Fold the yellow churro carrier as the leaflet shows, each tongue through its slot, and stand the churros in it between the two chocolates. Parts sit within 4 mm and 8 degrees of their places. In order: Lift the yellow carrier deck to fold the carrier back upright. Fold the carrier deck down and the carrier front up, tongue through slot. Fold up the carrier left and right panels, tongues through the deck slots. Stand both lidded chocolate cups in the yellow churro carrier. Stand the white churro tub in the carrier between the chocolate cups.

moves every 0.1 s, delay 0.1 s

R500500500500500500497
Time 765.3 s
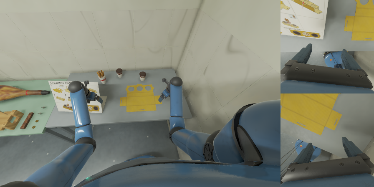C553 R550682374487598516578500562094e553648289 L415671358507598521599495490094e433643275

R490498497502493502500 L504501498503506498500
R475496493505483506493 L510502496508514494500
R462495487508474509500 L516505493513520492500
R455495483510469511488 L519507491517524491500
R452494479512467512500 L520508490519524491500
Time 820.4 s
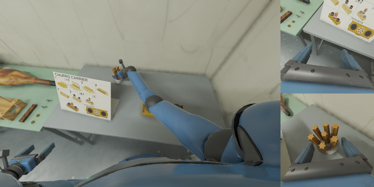C553 R450663425442562553568500574088e519619321 L371655279493564576600500510094e446654233

R495506504
R499501501500500500497
hold
R500499500500500500497
R500500500
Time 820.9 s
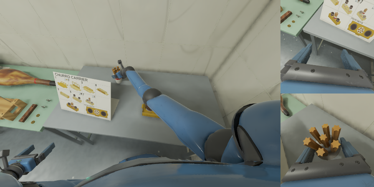C553 R448666427442562553567500574079e516611326 L371655279493564576600500510094e446654233

R500500500500500500497
hold
R500500500500500500497
hold
R500500500500500500497
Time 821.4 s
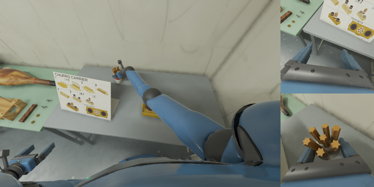C553 R447666427442562553567500574075e516610327 L371655279493564576600500510094e446654233

R500498500
R500487499
R502476498500500500497
R510473492
R518474485
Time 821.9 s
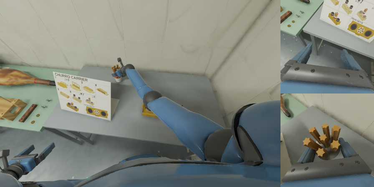C553 R449658426442562553567500574074e519617323 L371655279493564576600500510094e446654233

R527479477
R537484470500499500500
R542488465500498500500
R543489463
R543489462500498501500
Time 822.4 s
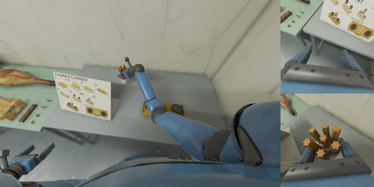C553 R466650411442562552567500575074e528633311 L371655279493564576600500510094e446654233

R542488463
R542487463
R542487463500499500500
R542486462500498500500
R541486462500498500500
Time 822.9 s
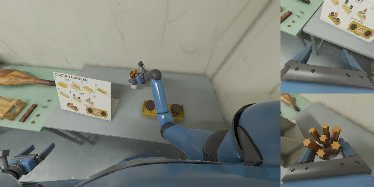C553 R490643391440562551565500576074e541645294 L371655279493564576600500510094e446654233

R541487463
R542488463500498500500
R543490462
R543492462
R543495462500499500500
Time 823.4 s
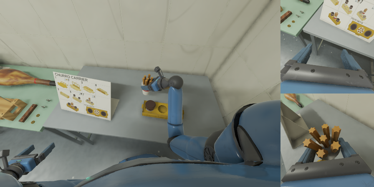C553 R513636370439561550563500577074e549651280 L371655279493564576600500510094e446654233

R543498463500498500500
R542500463
R541501464500498500500
R535501470
R525501479
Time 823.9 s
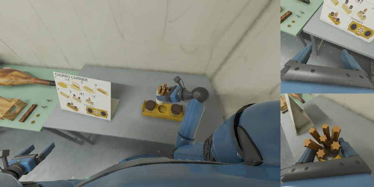C553 R535636350438561549562500579074e553653266 L371655279493564576600500510094e446654233

R514501488
R506500496
hold
hold
hold
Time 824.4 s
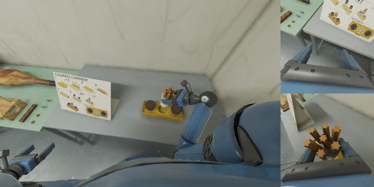C553 R541636345438561548561500579074e553654263 L371655279493564576600500510094e446654233

hold
R500509500
R499519500
R499528500
R500533500
R500536499
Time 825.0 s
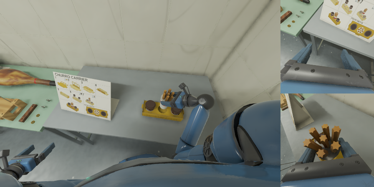C553 R541646345438561548561500579074e550654255 L371655279493564576600500510094e446654233

R500535499
R500531500
R500526500
R500520499
R500514499500500500514
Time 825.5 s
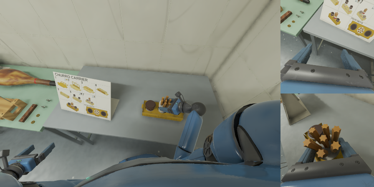C553 R540662345438561548561500579074e547653248 L371655279493564576600500510094e446654233

R501507500
R500503500
R500502500
hold
hold
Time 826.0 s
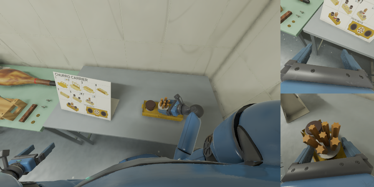C553 R540666345438561548561500579088e546653247 L371655279493564576600500510094e446654233

hold
hold
R503489497
R507477495500500500504
R511466492
R515459489499501500506
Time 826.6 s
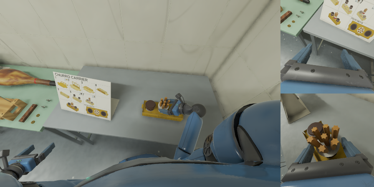C553 R543659344438561549561500579089e547654250 L371655279493564576600500510094e446654233

R523461480499506500500
R531470476499512499500
R538480493499516499500
R541488517499518499500
R536495539499515499500
